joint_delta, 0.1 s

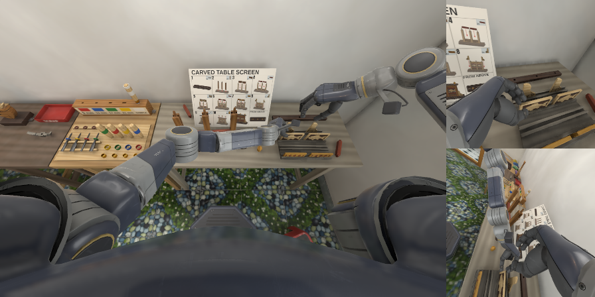R joints 80 87 -85 90 124 -73 -62, 444 -309 307, 3 9 -100, 37 92 9, 30, tips 15 24 124, 24 70 126, 6 69 126, -10 40 66, -21 39 60. L joints -25 57 -80 44 15 -33 115, 509 -309 103, -1 -66 -75, -100 1 1, 15, tips 15 -32 125, 24 -62 125, 6 -62 125, -10 -40 66, -21 -39 60. Torso joints 653. Base. Head 0 62. Camera 98 -3 714, 47 0 -88, 0 -100 0

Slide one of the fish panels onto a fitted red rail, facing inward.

R500500500501500501501501t500499500m500500500r500500500l500500500 L454516515414526547486499t500500500i500501500m500500500r500500500l500500500 B500500500
